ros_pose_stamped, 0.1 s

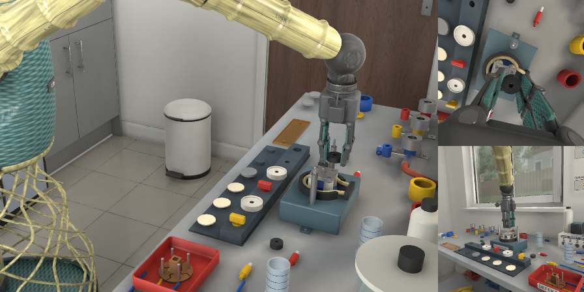R 923 -301 148, 1 -1 -100, 94 -34 2, 33. Camera 680 -1482 747, -1 90 -45, 100 2 1
pose: {position: {x: 0.9226, y: -0.3013, z: 0.1477}, orientation: {x: 0.820, y: 0.572, z: 0.004, w: 0.008}}
gripper: {position: 0.0329}

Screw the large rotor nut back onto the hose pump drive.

pose: {position: {x: 0.9075, y: -0.2827, z: 0.1447}, orientation: {x: 0.786, y: 0.618, z: 0.003, w: 0.001}}
gripper: {position: 0.0247}
